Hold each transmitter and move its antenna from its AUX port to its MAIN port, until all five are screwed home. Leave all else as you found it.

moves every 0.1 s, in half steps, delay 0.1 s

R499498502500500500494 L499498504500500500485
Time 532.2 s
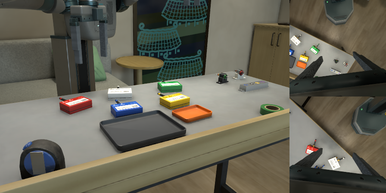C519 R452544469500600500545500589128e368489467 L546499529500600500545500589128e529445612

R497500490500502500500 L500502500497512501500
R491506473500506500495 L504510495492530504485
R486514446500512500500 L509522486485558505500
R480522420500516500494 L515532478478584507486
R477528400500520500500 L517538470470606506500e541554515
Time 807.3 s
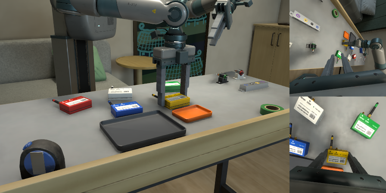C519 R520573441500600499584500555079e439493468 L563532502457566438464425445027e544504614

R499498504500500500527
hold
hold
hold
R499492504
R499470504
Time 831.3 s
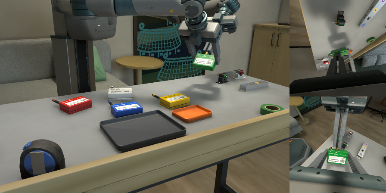C519 R556548489535576555583502445079e449496472 L557541493457564437582499443006e537506606

L495498507565402596500
L497498508565402596500
L497498508566402597500
L497498508566402599500
L495498507566402599500
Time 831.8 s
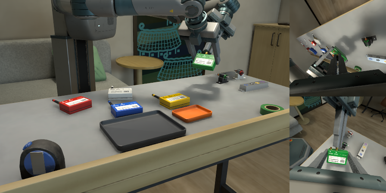C519 R556548489535576555583502445079e449496472 L557541493457564436574565516006e538506607

L495496507565402596500
L497496508565402596500
L497496509565402596500e498486493
L497496509566402599500e496486492
L497496509566402599500e496488492
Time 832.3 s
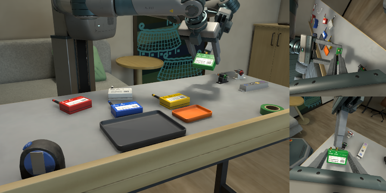C519 R556548489535576555583502445079e449496472 L557541493457564437483563576006e538505607

L497498508564402598500e497490490
L497496508565402596500e497490490
L497494508565402596500e497490490
L497496508565402596500
L497496508565402596500
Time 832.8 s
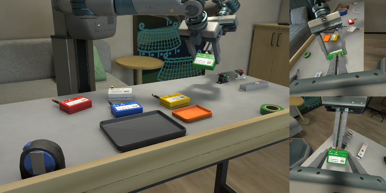C519 R556548489535576555583502445079e449496472 L557541493457564437419503558006e539505607

L498496506561406593500
L497496508545432568500
L497496508526460539500
hold
hold
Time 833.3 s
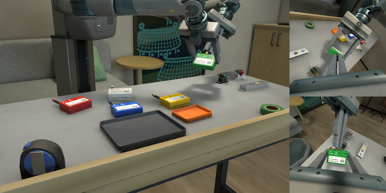C519 R556548489535576555583502445079e449496472 L557541493457564437417444500006e539505607

L498496506501498503500
hold
hold
hold
L497496508498500499515
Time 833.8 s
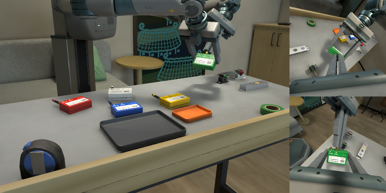C519 R556548489535576555583502445079e449496472 L557541493457564437419442497006e538504607

hold
hold
hold
L496498505498506495500
L496498505481530472500
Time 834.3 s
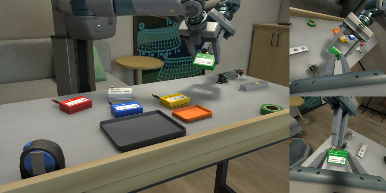C519 R556548489535575555583502445079e449496472 L558541494457564437419442497021e539505608

L494498504461558443500
L494498504446578420500
R499496504 L494498504439590411500
L498498506436594408500
L496498505435596405500
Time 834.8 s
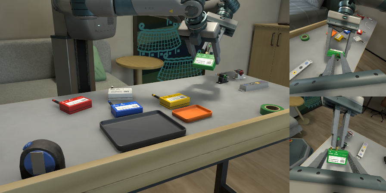C519 R556548489535575555583502445079e449496472 L557541493457564437410478538021e539506607

L496498505435596405500
L496496505435596405500e493492495
L498496506435596405500
L498496506435596404500
L497496508435596404500
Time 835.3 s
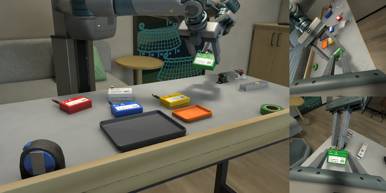C519 R556548489535575555583502445079e449496472 L557541493457564437462551577021e538506607

L495498507435596404500
L495498507435596405500
L496498505437596406500
L496498505437596406500
L496496505435594404500
